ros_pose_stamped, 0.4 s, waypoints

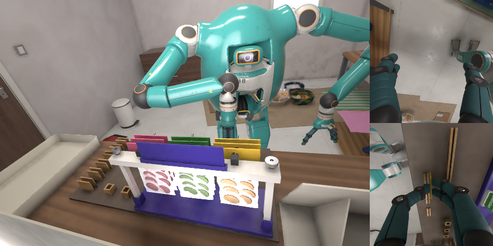R 333 -131 829, 8 -4 -100, 96 -27 8, 0, tips 0 -9 145, 12 7 147, -12 6 146. L 117 364 589, 0 0 -100, -1 -100 0, 126, tips 0 75 145, 12 -74 147, -12 -74 147. Base. Camera 909 -218 1298, -85 -10 -52, -1 98 -18
right_pose: {position: {x: 0.3334, y: -0.1312, z: 0.8290}, orientation: {x: 0.796, y: 0.604, z: 0.020, w: 0.037}}
right_gripper: {position: 0.0000}
right_thumb: {thumb_x: 0.0000, thumb_y: -0.0091, thumb_z: 0.1451}
right_index: {index_x: 0.0115, index_y: 0.0069, index_z: 0.1466}
right_middle: {middle_x: -0.0115, middle_y: 0.0065, middle_z: 0.1464}
left_pose: {position: {x: 0.1166, y: 0.3636, z: 0.5886}, orientation: {x: 1.000, y: -0.004, z: 0.000, w: 0.001}}
left_gripper: {position: 0.1261}
left_thumb: {thumb_x: 0.0000, thumb_y: 0.0751, thumb_z: 0.1454}
left_index: {index_x: 0.0115, index_y: -0.0741, index_z: 0.1465}
left_middle: {middle_x: -0.0115, middle_y: -0.0741, middle_z: 0.1465}
base: {forward: 0.0000, left: 0.0000, turn_left: 0.000}

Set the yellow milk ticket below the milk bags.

right_pose: {position: {x: 0.4565, y: -0.1275, z: 0.8521}, orientation: {x: 0.786, y: 0.592, z: 0.080, w: 0.161}}
right_thumb: {thumb_x: 0.0000, thumb_y: -0.0013, thumb_z: 0.1417}
right_index: {index_x: 0.0115, index_y: 0.0003, index_z: 0.1438}
right_middle: {middle_x: -0.0115, middle_y: -0.0003, middle_z: 0.1436}
